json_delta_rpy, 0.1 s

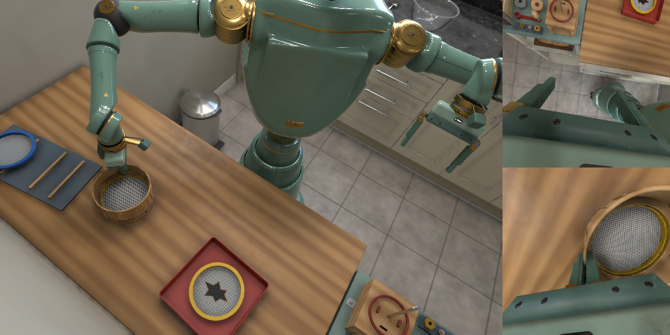R 358 -517 64, 0 0 -100, 96 27 0, 4. L 367 289 322, 34 -21 -92, -55 -83 -2, 110. Base. Camera 849 -188 891, -55 6 -83, -7 99 12

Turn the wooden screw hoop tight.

{"right": {"position": {"x": -1.4, "y": 7.0, "z": -1.0}, "rotation": {"roll": 0.0, "pitch": 0.0, "yaw": -5.5}, "grip": 0.00}}
